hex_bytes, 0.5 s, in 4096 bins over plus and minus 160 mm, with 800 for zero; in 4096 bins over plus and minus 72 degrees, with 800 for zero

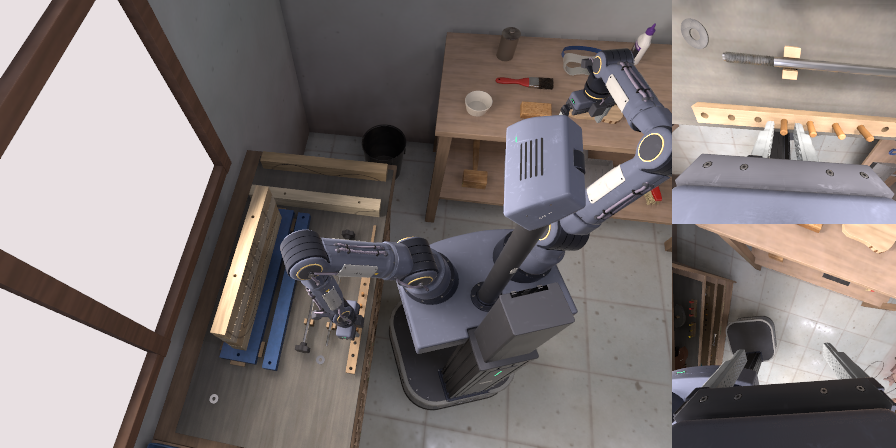R 601 1117 861, 0 100 0, 98 0 20, 110. L -70 1467 362, 21 98 -4, 19 0 98, 28. Base. Camera 1517, -8 89 45, 100 9 0

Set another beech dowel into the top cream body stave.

8008008008008008000007FE806807800800800FFF800800800
